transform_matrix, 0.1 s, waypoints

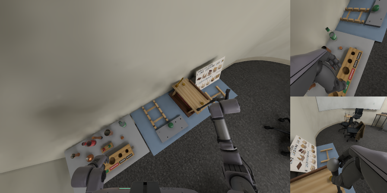R 475 -534 408, 53 9 -84, -12 -98 -18, 34, tips 15 23 124, 23 71 125, 5 72 125, -12 42 59, -28 39 54. L 40 263 304, -53 -3 -85, -85 -1 53, 42, tips 15 -19 124, 23 -75 126, 5 -75 125, -11 -40 66, -27 -37 59. Base. Head 0 67. Camera 218 0 1074, 39 0 -92, 0 -100 0
right matrix: 0.838 -0.116 0.533 0.475 -0.195 -0.976 0.094 -0.534 0.510 -0.182 -0.841 0.408; gripper: 0.034; thumb: 0.015 0.023 0.124; index: 0.023 0.071 0.125; middle: 0.005 0.072 0.125; ring: -0.012 0.042 0.059; little: -0.028 0.039 0.054
left matrix: 0.030 -0.846 -0.532 0.040 -0.999 -0.014 -0.035 0.263 0.022 0.532 -0.846 0.304; gripper: 0.042; thumb: 0.015 -0.019 0.124; index: 0.023 -0.075 0.126; middle: 0.005 -0.075 0.125; ring: -0.011 -0.040 0.066; little: -0.027 -0.037 0.059
base: 0.000 0.000 0.000
head: 0.000 1.169

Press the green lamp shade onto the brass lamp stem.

right matrix: 0.837 -0.112 0.536 0.465 -0.193 -0.977 0.096 -0.534 0.513 -0.183 -0.839 0.428; gripper: 0.044; thumb: 0.015 0.018 0.124; index: 0.023 0.076 0.125; middle: 0.005 0.076 0.125; ring: -0.012 0.041 0.064; little: -0.028 0.038 0.058
left matrix: 0.030 -0.846 -0.532 0.040 -0.999 -0.014 -0.034 0.263 0.022 0.532 -0.846 0.304; index: 0.023 -0.076 0.126; middle: 0.005 -0.076 0.126
base: -0.001 0.000 0.000
head: 0.002 1.169
